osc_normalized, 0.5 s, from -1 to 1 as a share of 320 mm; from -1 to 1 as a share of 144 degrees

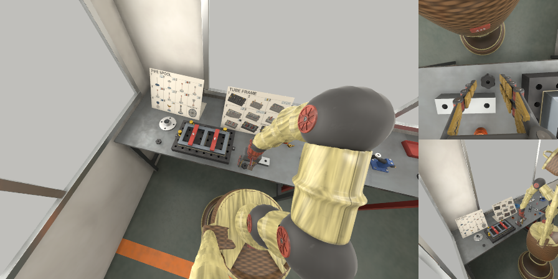R 350 -12 48, -1 0 -100, 20 98 0, 60. Base. Camera 40 196 891, 49 3 -87, 7 -100 0

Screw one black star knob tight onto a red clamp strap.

[-0.001, -0.002, -0.047, 0.000, 0.000, 0.000, 0.09, 0.000, 0.000, 0.000]
